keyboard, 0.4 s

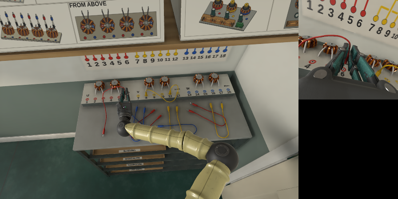R -167 865 612, -7 1 100, 100 -2 7, 10. Base. Camera 965, -2 84 54, 100 3 0

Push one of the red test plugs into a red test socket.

> x4
